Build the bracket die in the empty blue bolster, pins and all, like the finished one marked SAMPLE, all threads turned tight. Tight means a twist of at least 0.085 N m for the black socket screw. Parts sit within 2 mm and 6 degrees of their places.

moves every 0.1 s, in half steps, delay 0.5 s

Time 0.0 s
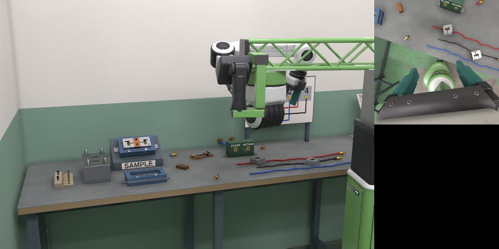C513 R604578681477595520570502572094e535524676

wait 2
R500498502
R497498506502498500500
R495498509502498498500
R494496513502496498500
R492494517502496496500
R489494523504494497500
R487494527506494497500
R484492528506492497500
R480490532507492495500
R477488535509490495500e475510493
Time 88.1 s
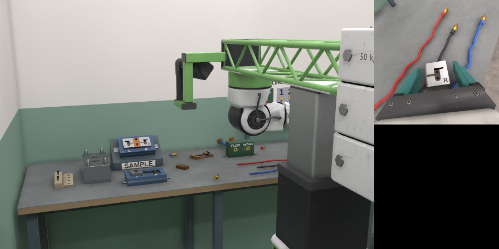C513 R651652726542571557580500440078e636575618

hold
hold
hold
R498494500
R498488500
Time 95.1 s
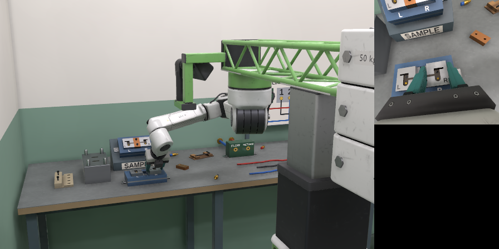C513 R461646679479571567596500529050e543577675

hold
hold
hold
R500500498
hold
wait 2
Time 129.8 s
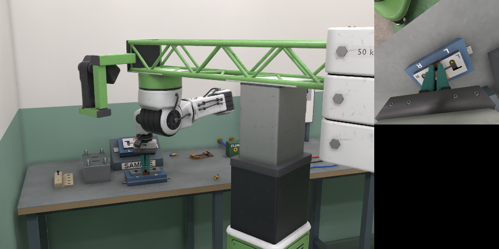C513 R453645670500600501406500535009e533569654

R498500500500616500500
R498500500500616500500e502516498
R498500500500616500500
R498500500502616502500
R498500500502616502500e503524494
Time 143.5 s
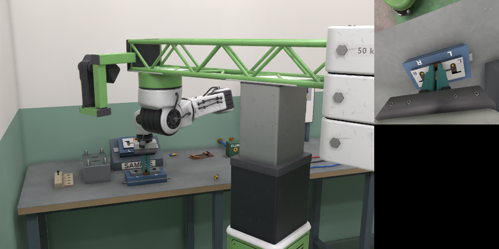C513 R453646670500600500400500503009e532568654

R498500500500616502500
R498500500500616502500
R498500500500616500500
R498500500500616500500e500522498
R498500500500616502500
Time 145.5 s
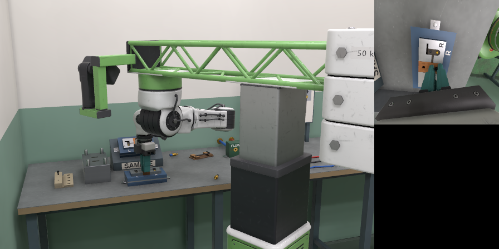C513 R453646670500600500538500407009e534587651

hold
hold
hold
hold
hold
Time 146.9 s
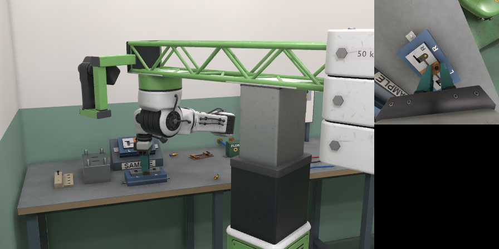C513 R453643670500600500489500401021e533589651

R425462505500442500500
R425464507500442500500
R427468505500442500500
R427472505502442500500
R425480505500442500500e429488521
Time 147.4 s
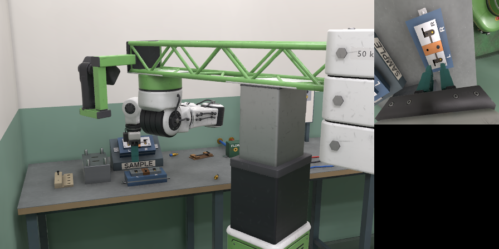C513 R438633671500600500528500404021e520581661

R425488507500444500500e427498517
R427496507500444502500e428494513
R427498505502444502500e432494510
R427500505502444500500
R425500505500444500500
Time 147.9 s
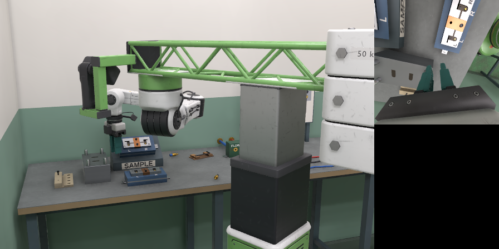C513 R418625673501600500574499433021e500574669

R427500507500446500500
R427500507500446502500
R427500505502446502500
R427504505502446502500
R427514505500446500500
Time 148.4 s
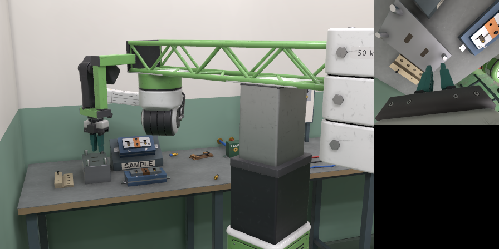C513 R398624675501600500598499479021e480573672

R429528505500448500500
R435540506502452502500
R443546505502458502500
R449546504500464500500
R455544502500468500500
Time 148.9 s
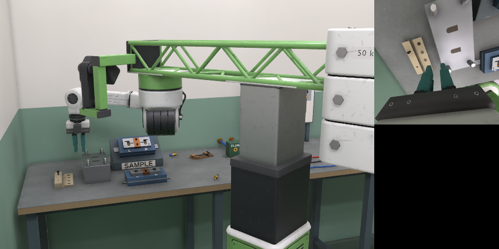C513 R376627677501600499594500534021e460572670

R463536503502472502500
R469530502502478502500
R478528501500484500500
R486524500500490500500
R494516501500494500500
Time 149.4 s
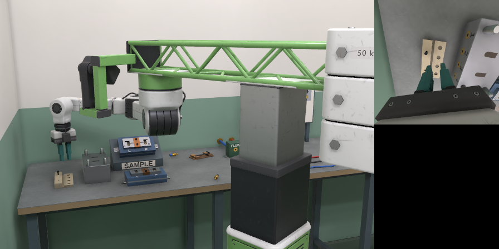C513 R363637678501600499578500563021e444577666

R496508501
hold
hold
hold
hold
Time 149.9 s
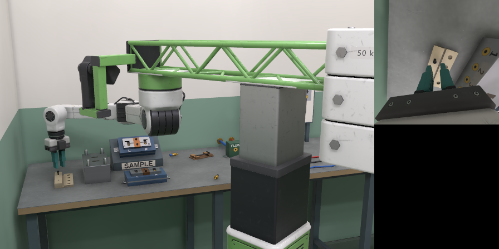C513 R357644678501600500568500573021e438580663

hold
R500500500
R498502502
R494508503502500502500
R491514505
R494518503
R496518501
R498512500
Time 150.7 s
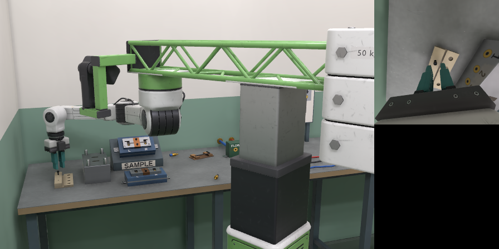C513 R357645679500600500568500573021e437580662

R500506500
hold
hold
R500498500500500500479
hold
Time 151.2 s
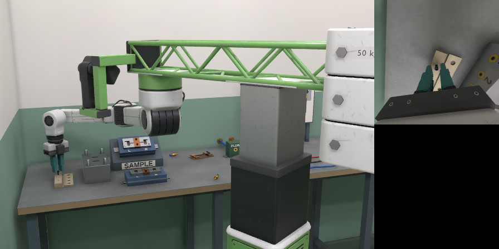C513 R355649679500600500568500573021e436582661

hold
hold
hold
hold
hold
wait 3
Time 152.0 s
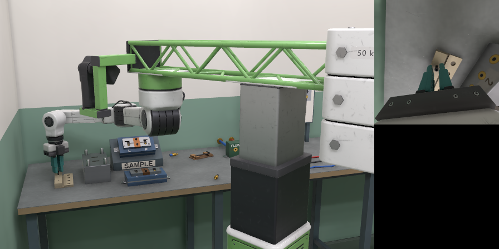C513 R355649679500600500568500573009e436582661

R500496500
R500488500
R500472500
R502454500
R508442499500494500500
R516440498498486498500
R530442500498470498500
R544448500500454500500
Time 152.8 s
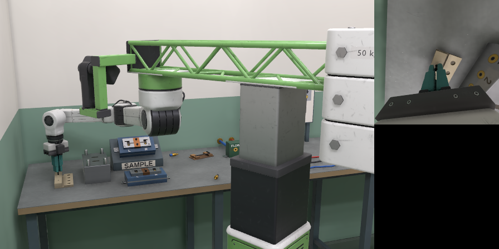C513 R355645679499600500568500573008e436581662

R556452501500446500500
R559454499498442500500
R559454497498440500500
R561456500500440498500e556486517
R561460500500440498500
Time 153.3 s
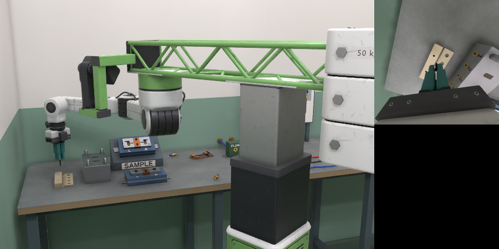C513 R363630679500600501547500588008e443573666

R561466500498440500500
R561478498498438500500
R563488498500436500500
R566494500500434500500
R568496501500432498500
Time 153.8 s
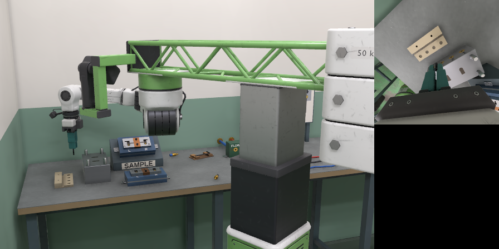C513 R379619679500600500493500600008e459568670

R571500499500430498500
R571500499500430500500
R573500499498430500500
R571502499498430498500
R571508499500430498500
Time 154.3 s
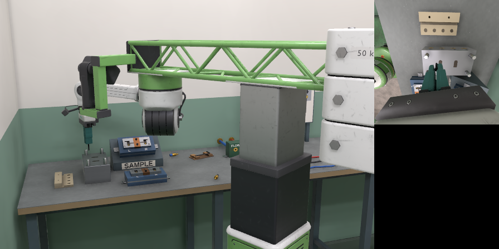C513 R395617679500600500442499581008e477567672

R573516499500430500500
R573522499498430500500e571524483
R571526499498432500500
R569528499500434500500
R566528500500436498500
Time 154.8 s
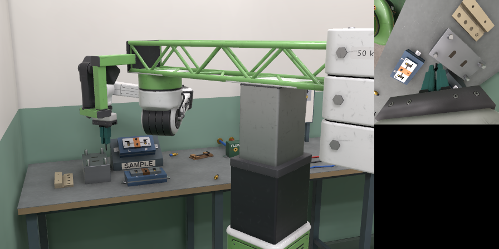C513 R414618678500600501404500529008e496567670

R563526500500440498500
R557524499500444500500
R553520499500450500500
R546520500500456500500
R538516499500464500500
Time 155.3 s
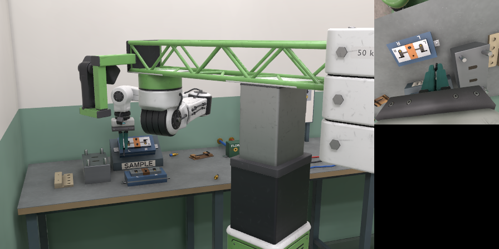C513 R435625678500600500408500462008e514573665

R532514500500470498500
R526516499500476498500
R520518499500480500500
R514520500500488500500e513522490
R506522501500494500500e505522495
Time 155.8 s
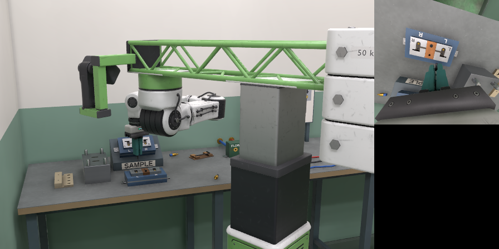C513 R447631677500600500431500428008e527575658

R502518500e500512498
R502510500
hold
hold
hold
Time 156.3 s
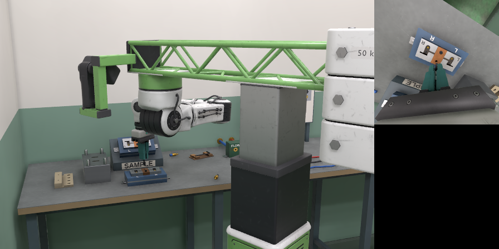C513 R451636677500600500441500420008e530579655

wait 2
R498500502
R496502503
R496504503
R498508502
R498512500
R498516500
R500522500
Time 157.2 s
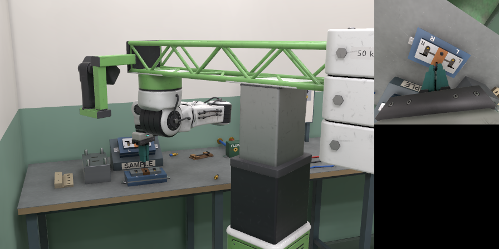C513 R451637678500600500440500420008e530580655

R500532500498500500500
R500540500
R500548500
R500550500
R500502502500500500500
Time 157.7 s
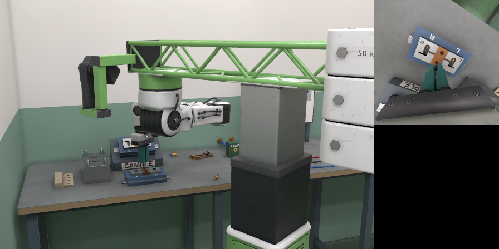C513 R450638678500600500441500420008e530580656

hold
hold
hold
hold
R500500500
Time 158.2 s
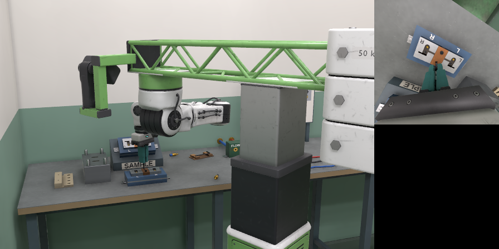C513 R450638678500600500441500420008e529580656

R500498500
hold
hold
R500494500
R500492500
R500492500
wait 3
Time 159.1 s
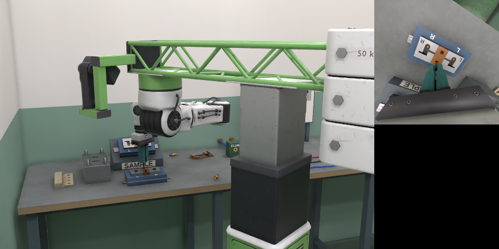C513 R450638678500600500441500420008e530579656

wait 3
R500500498
R502500496
R505504495
R505508495498500498500
R502510496
R500510498
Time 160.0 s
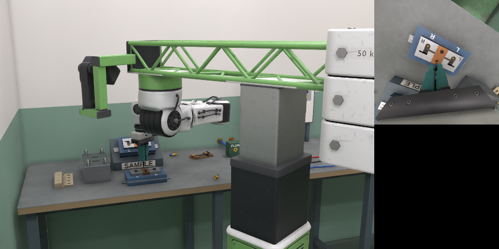C513 R450637678500600500441500420008e530579656

R500514498
R500516500
R500518500
R500516500
R500516500
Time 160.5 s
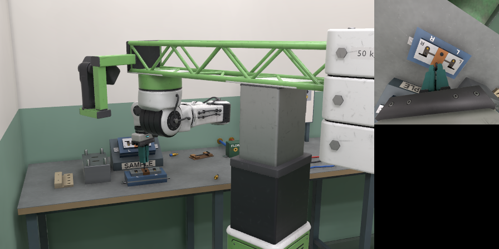C513 R451639677501600499441500420008e530580655

R500516500
R500512500
hold
hold
R500502498502546500500e501516496
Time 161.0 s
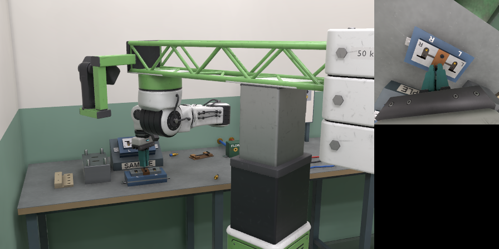C513 R451644677501600499441500420008e530582655

R500502498502594500500
R500502498500612500500
R498502498500614500500e499522496
R498502498500614500500
R498502498500614500500e497530494
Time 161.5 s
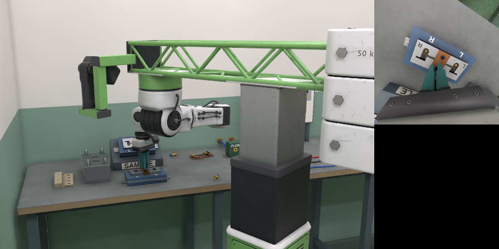C513 R451645677501600500424501435008e530584655

R500502498500614500500
R498502498500614500500
R498502498500614500500e497530494
R498502498502614500500e499516496
R498502498502614500500e500500500
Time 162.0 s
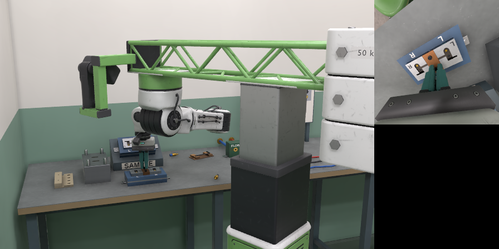C513 R451645677501600499403501523008e529589654

R498502498500614500500
R498502500500614500500
R498502500500614500500e500498500
R498502500502614500500
R498502500502614500500
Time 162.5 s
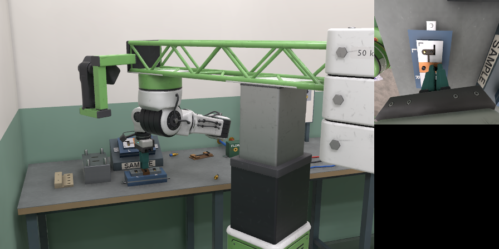C513 R451645677501600500471500596008e529593653

R498502500500614500500e500496502
R498502500500614500500
R498502500502614498500
R498502500502614498500e502498500
R498502500502614500500
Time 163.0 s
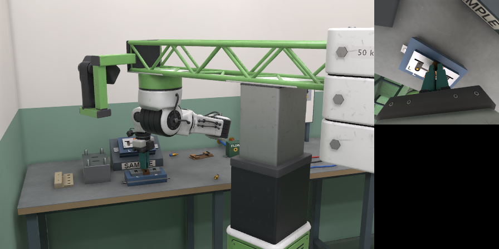C513 R451645677501600499569500573008e529595652

R500502500500614500500e500504498
R500502500500614500500e500492502
R500502500500614500500
R500502500500614498500
R500502500500612498500
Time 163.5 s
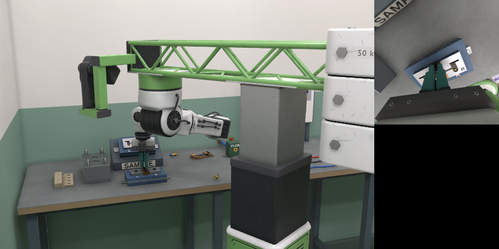C513 R451645677501600499594499466008e529594652

R500502500502612498500
R500502500502606500510
R500502498500568500508
hold
hold
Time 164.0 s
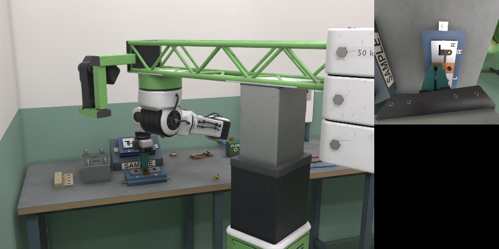C513 R451645677501600499518499402008e528597652

R500498500500492500500
R500498500500452500500
R500498500500410500500
R500500500500388502500e505478505
R500500500498384502500
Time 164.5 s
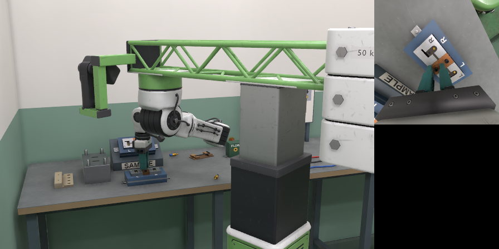C513 R451646677501600499478499402017e528600651

R500500500498384500500
R500498500500384500500
R500498500500384502500
R500498500500386502500
R502500500500386502500e504480502
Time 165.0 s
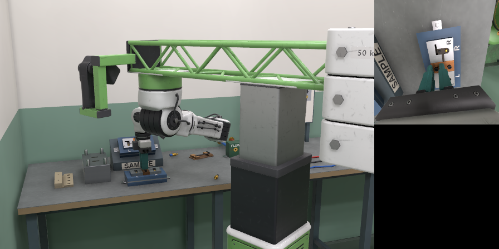C513 R451646677501600499552499414016e529595652

R500500500498384502500
R500500500498384500500
R500498500500384500500
R500498500500384502500e504486501
R500500498498384502500
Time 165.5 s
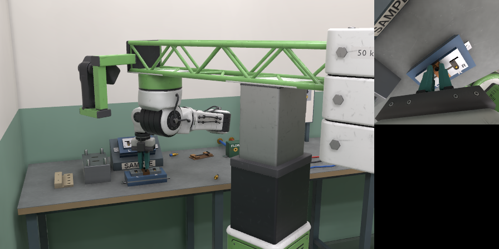C513 R451645677501600499599499515016e530587654

R500500500498384502500
R500498500500384502500
R500500500500386502500
R500500500500386500500e500488502
R500500500500384500500
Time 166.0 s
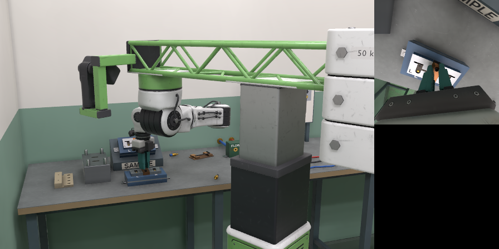C513 R451645677501600499534501594016e530582655

R500500498498384500500
R500500500498384502500
R500498500500384502500e500494500
R500498500500384502500
R500500500500384500500
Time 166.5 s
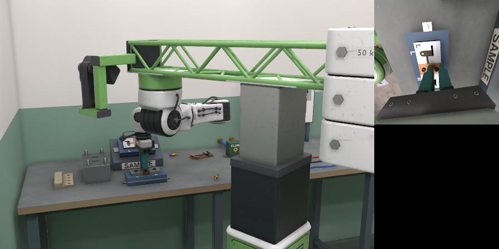C513 R451645677501600500434501575016e530578656

R500500500500384500500
R500498500498384500500
R500498500498386500500e498496502
R500500500500394500484
R500500500500432502500
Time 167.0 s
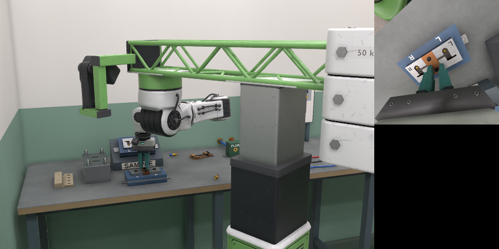C513 R451645677501600500403501477016e530574656

R500498500500474500500
hold
hold
R500500498
hold
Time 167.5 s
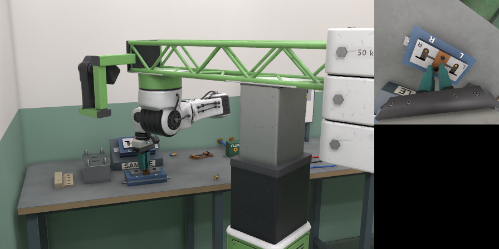C513 R451645677501600499450500413016e529572657

hold
R500500498500548500500
R500500498500594500500
R500500498500614500500
R500500498500616500500
